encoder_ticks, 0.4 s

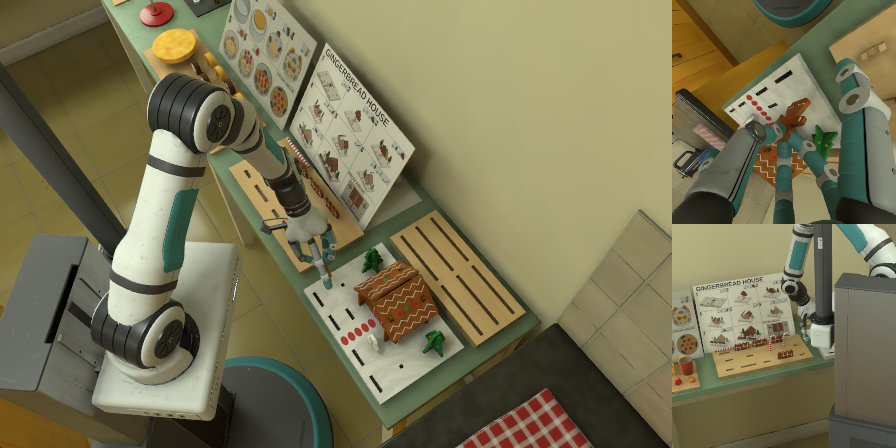R joints -68 42 119 -41 43 67, 304 308 132, 32 -40 -86, 79 61 2, 4, tips 0 -9 147, 90 -29 145, 6 9 147, -6 9 147, -91 -29 145. Torso joints 865. Base. Camera 463 -302 1370, -9 50 -86, 99 9 -6
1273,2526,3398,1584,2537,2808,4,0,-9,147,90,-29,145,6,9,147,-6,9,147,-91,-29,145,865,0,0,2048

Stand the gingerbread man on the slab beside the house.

1396,2531,3460,1428,2468,2855,0,0,3,140,90,-30,145,1,0,141,1,-1,140,-91,-29,145,865,0,0,2048
